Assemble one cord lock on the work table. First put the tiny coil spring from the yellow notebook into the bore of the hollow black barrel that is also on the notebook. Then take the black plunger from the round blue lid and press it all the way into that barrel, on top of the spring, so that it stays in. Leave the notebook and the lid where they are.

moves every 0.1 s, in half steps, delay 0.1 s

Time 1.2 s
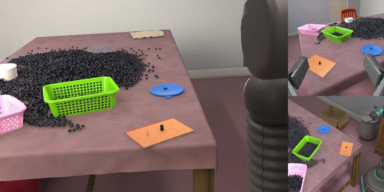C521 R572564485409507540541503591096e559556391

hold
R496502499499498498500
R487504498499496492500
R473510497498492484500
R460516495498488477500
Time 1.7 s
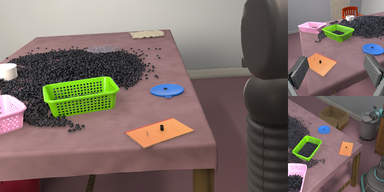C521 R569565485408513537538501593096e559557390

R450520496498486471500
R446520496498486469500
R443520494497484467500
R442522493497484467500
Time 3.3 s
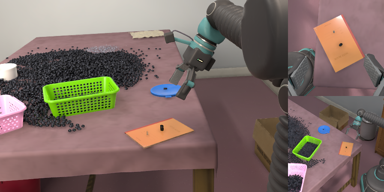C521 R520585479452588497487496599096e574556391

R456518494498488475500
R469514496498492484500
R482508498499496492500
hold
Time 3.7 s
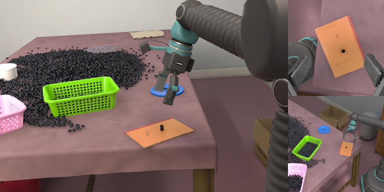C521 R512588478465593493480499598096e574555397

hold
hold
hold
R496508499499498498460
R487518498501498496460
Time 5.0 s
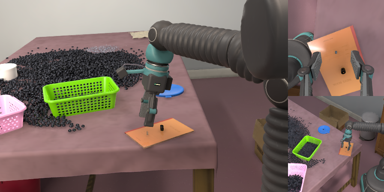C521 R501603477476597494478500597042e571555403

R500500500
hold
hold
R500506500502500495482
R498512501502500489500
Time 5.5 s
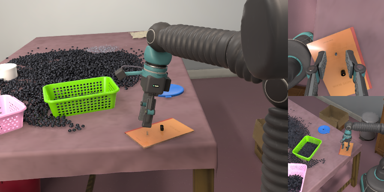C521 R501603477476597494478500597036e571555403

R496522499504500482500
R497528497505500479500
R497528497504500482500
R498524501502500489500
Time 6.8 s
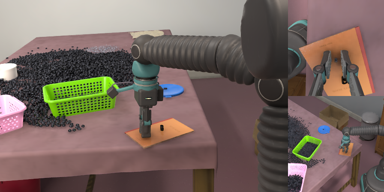C521 R500612477493600499477500597010e568555406

hold
R500500500500500500497
hold
hold
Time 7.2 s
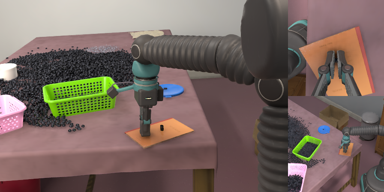C521 R500612477493600499477500597004e568555406

R500498500
R500494500
R500488500
R503482501
R508478506
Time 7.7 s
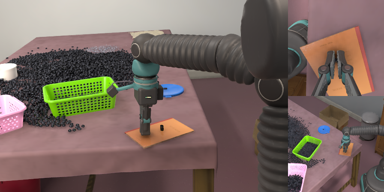C521 R500610477493600499477500597004e568555406

R517476511
R529484517
R540494522
R540500522
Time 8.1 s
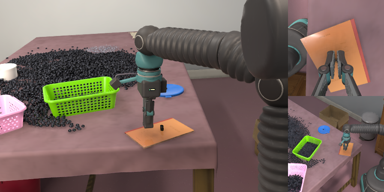C521 R505606480493600498477500597004e569555405

R532504519
R521506512
R510504505
R503502501
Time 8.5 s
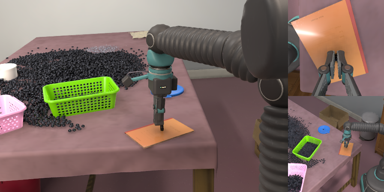C521 R510607483493600498477500597004e570555405

hold
hold
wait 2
R501502502
R501506502
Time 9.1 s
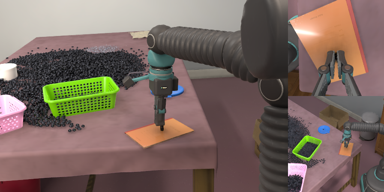C521 R511607483493600499477500597004e569555405

R500506500
R500504500
R500504500499500498515
hold
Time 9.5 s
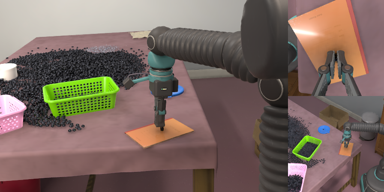C521 R511608484493600498477500597004e569555405

R500502500500500500500
hold
hold
hold
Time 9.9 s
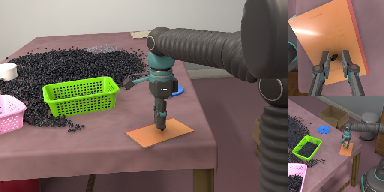C521 R511608483494600498477500597021e569555405

hold
hold
R498500501
hold
R499498503
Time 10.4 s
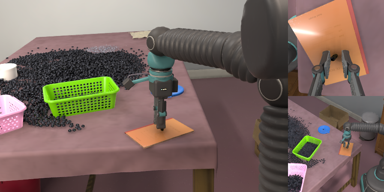C521 R510608484494600498477500597021e569555405

R499498504
R499498504
R499496504
R499492503
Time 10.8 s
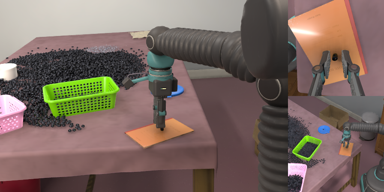C521 R510608484493600498477500597021e569555406

R501490502
R500490500
R500492500
R500494500
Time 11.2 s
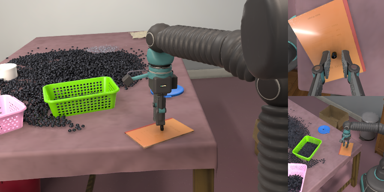C521 R510606485493600498477500597021e569555406

hold
hold
hold
R501490508502502499524
R505480520504504501500
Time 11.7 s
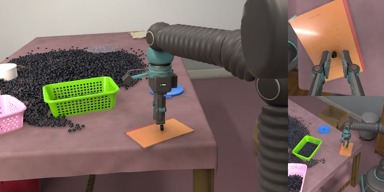C521 R510605485494600498478500597021e568555407

R511470543507506502500
R516466564509506501500
R519474584509508501500
R521484596511508502500
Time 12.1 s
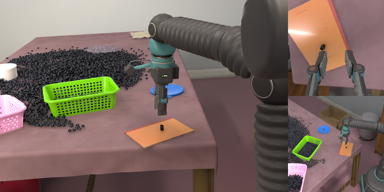C521 R513599495493600504482495598045e565556413

R523492602511508502500
R525494601511508502500
R524496604511508502500
R524496604513508502500
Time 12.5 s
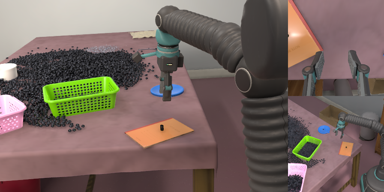C521 R517597514491599511487488598045e562557422

R524496604513508500500
R524496604511508500500
R522496605511508502500
R524496604513508502500
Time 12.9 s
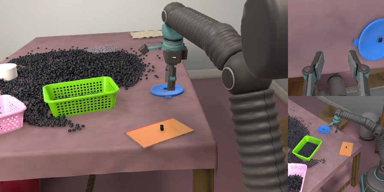C521 R523596540491598520494480598045e558563442

R522496600513508502500
R520498593511506502500
R516496569509506501500
R510498545
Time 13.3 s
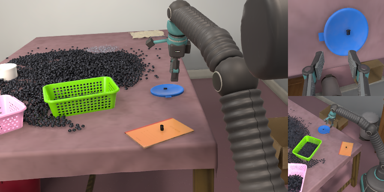C521 R527595560491596528499472596045e556571457

R505498521
hold
hold
hold
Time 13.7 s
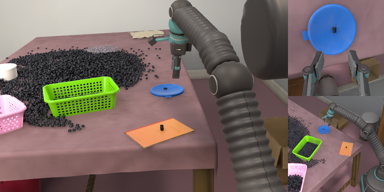C521 R528595564491595529500471596045e556573460

R496502501499500504485
R492506503495500510500
R487514507491498516500
R480518509486496522500
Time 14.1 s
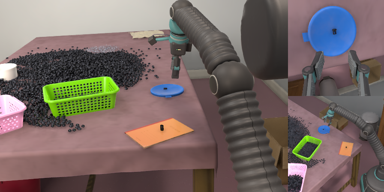C521 R527595564488595528501472596045e556573460

R476520510484494527500
R475522513482494527500
R473522514482496527500
R471524514482496527500
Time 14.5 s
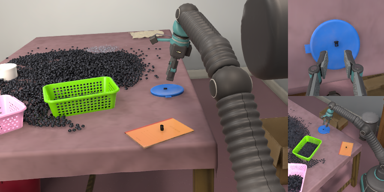C521 R522600567468594514502485599030e558582471

R476522510484496527500
R482522508486496526500
R491516505488496521500
R497512503492498513500
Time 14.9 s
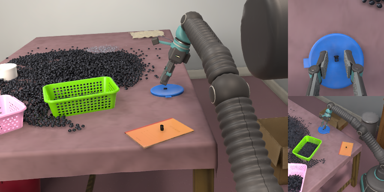C521 R517605569451587503501497600030e560588478

R500506500496498506500
hold
R501500502
hold
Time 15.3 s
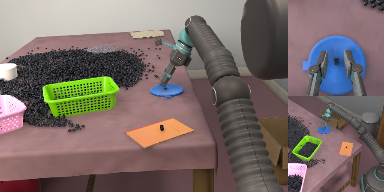C521 R517606569447585500500500600030e560589479

hold
R499502498500500500490
R500508500
R500514500
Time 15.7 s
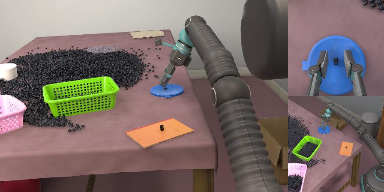C521 R517606569447585500500500600030e560589479

R502516499
R502514499
R500512500
R500508500
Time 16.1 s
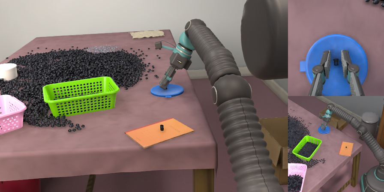C521 R517610570447585500500500600020e561587478

R500504500
hold
R500504500500500500490
R500504500500500500490
R500504500500500500490
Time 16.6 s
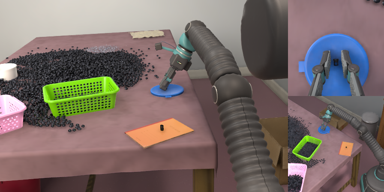C521 R517610569447585500500500600020e561587477

hold
R499504503500500500496
hold
R498504501500500500496
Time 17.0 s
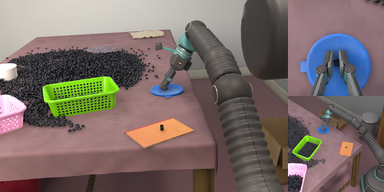C521 R517610569447585500500500600010e561587477

R500504500
hold
hold
R499500498
R500496494
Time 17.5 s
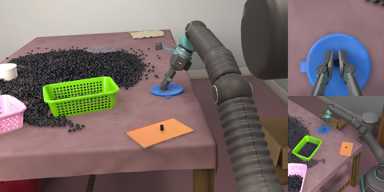C521 R517610569447585500500500600010e561586477

R501486478500496500500
R501474460500494500500
R503470435500490500500
R504474414500486500500
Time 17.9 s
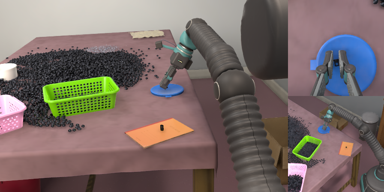C521 R517606561447585498495500600010e562579469

R505482399500484500500
R505488392499484498500
R506492390499482498500
R505492388499482498500
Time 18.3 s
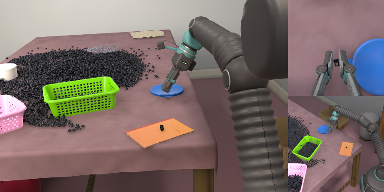C521 R519603539447585492484499599010e564566449

R506494390497482499500
R506494390497482499500
R506494390497482499500
R506492390500482500500
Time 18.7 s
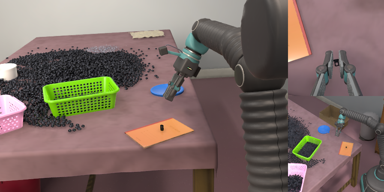C521 R520602515449585485471500596010e566558429

R505498399500482500500
R506506407497484499500
R503522425497488499500
R504532444499490498500
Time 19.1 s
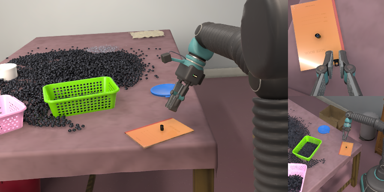C521 R521604495451585480461500592010e569555412

R503530465
R502520480500496500500
R499510492
R499502498
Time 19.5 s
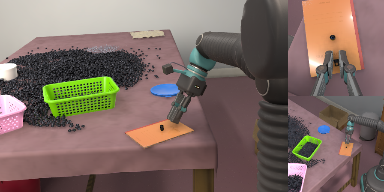C521 R522609490452585478458500591010e570555408

R500500500
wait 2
R500502500
R500504500
R500506500
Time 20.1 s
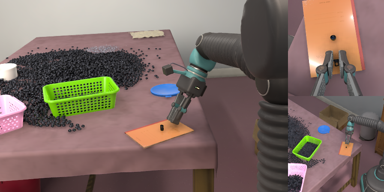C521 R522609490452585478458500591010e570555408

R500508500
R500508500
R500506500500500500516
hold
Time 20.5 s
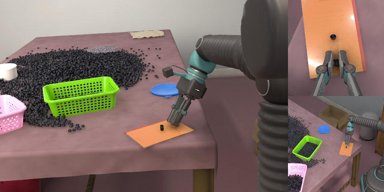C521 R522611490452585478458500591010e570555408

hold
hold
hold
hold
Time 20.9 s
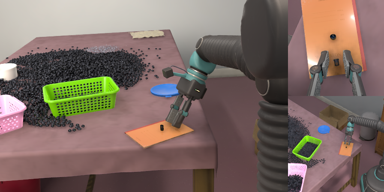C521 R522611490452585478458500591026e570555408

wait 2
R501498502499500498500
R501494502502500495500
R503492501506498487500
R504492501512498479500
R505494502514498474500
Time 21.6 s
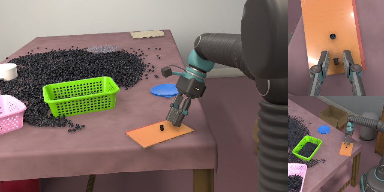C521 R522610490458589480457500590026e570555407

R505492502515496471500
R505492502517496469500
R505494502519496468500
R505494502517496469500
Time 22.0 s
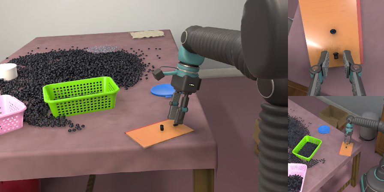C521 R523608490479597491455499589026e570555405

R504496501517496469500
R500496500517496469500
R497498499517496469500
R496500499517496469500
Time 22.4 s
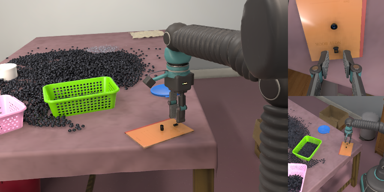C521 R524607491502600503452498587026e570555405

R495500498517496469500
R494500496517496469500
R492502496517496469500
R492502496517496469500
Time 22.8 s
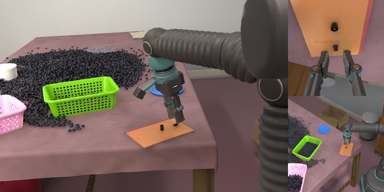C521 R522607490524596516449499586026e568555406

R494502496514496472500
R497500497510498480500
R497500499506498487500
R498500501504498494500
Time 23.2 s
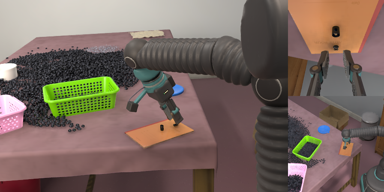C521 R521607489541588525447500585026e567555407

hold
hold
R500504500501502497494
R502506499502502495500
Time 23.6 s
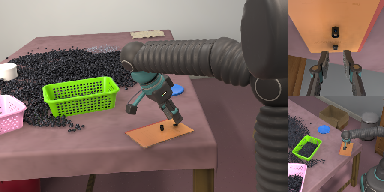C521 R521607489542587527446500584026e566555407

R503510501504502492500
R503510501506502492500
R501512502
R502510499501500497500
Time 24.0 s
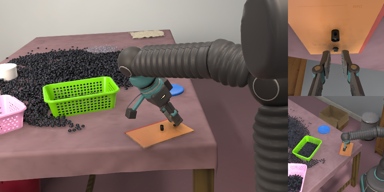C521 R521610490547583529448500585020e565555408

R500508500
R500504500
hold
R500500500500500500487
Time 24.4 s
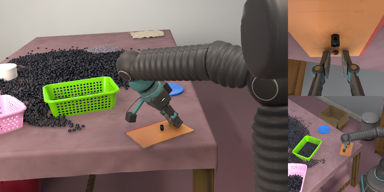C521 R522611490548583529447500585020e565555408

hold
hold
hold
hold
hold
